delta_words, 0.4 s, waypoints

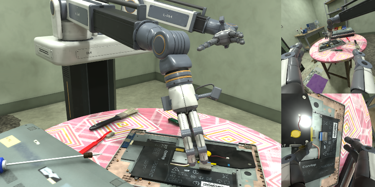R 116 312 487, 20 87 -46, -13 -44 -89, 85, tips 0 -52 145, 12 50 147, -12 50 147. L 289 158 969, -40 7 -91, -86 30 40, 126, tips 0 75 145, 12 -74 147, -12 -74 147. Camera 367, 0 34 94, 100 0 0

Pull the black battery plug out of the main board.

R left 1 down 3 tipright 1 close 1t500500501i500501500m500501500 L left 1 tipaway 0
